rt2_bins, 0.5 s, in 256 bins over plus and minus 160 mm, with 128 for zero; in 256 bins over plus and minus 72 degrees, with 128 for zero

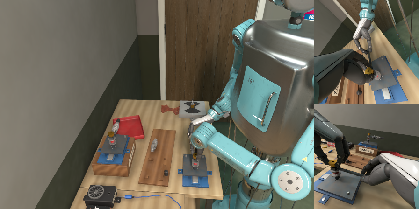R 294 -125 86, 34 48 -81, 89 -43 12, 3, tips 15 38 125, 24 56 125, 6 55 126. L 336 -22 108, 0 0 -100, 9 100 0, 19, tips 16 -29 124, 24 -63 125, 7 -64 125. Base. Camera 657 649 825, -20 -82 -53, -97 25 -3

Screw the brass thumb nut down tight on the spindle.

0 128 128 128 128 128 128 253 128 128 128 128 128 128 128 128 128 129 127 128 128 127 28 244 128 128 128 128 128 128 128 128 128 128 128 128
